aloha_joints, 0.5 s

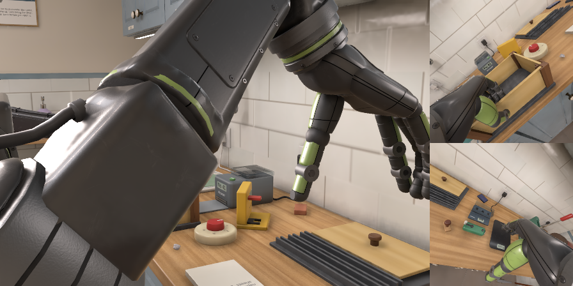R joints 104 84 -65 113 -98 99 -141, 394 -424 293, -1 0 -100, 97 -26 -1, 96, tips 15 -12 123, 21 106 124, 4 106 125, -13 107 122, -28 104 102. L joints 80 105 -90 127 77 -35 17, 379 386 79, 14 -9 -99, -97 19 -15, 27, tips 15 -26 124, 21 -68 126, 3 -68 125, -13 -68 122, -28 -70 109. Torso joints 437. Base. Camera 91 -719 406, 44 88 -17, 89 -45 -1
[1.388, 1.828, -1.573, 2.215, 1.342, -0.609, 0.305, 0.28, 0.015, -0.026, 0.124, 0.021, -0.068, 0.126, 0.003, -0.068, 0.125, -0.013, -0.068, 0.122, -0.028, -0.070, 0.109, 1.818, 1.470, -1.129, 1.974, -1.716, 1.720, -2.454, 1.00, 0.015, -0.012, 0.123, 0.021, 0.106, 0.124, 0.004, 0.106, 0.125, -0.013, 0.107, 0.122, -0.028, 0.104, 0.102, 0.437, 0.000, 0.000, 0.000]

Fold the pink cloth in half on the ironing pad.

[1.413, 1.843, -1.492, 2.225, 1.427, -0.692, 0.271, 0.29, 0.015, -0.025, 0.125, 0.021, -0.068, 0.126, 0.004, -0.069, 0.126, -0.013, -0.070, 0.122, -0.028, -0.072, 0.109, 1.818, 1.470, -1.129, 1.973, -1.716, 1.720, -2.454, 1.00, 0.015, -0.012, 0.123, 0.021, 0.106, 0.124, 0.004, 0.106, 0.125, -0.013, 0.107, 0.122, -0.028, 0.104, 0.102, 0.437, 0.000, 0.000, 0.000]
